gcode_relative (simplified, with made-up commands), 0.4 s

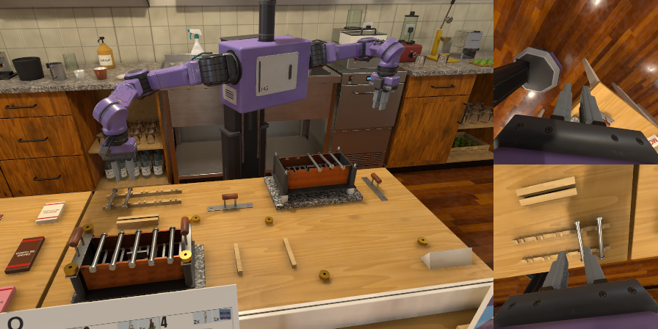R 180 -632 106, 1 1 -100, -40 -91 -1, 30. L 370 331 213, 0 0 -100, 100 6 0, 18. Base. Camera 1112 -771 636, -73 47 -49, 54 84 0

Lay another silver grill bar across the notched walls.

T1 G91 G1 X-2.9 Y-5.0 Z-10.5
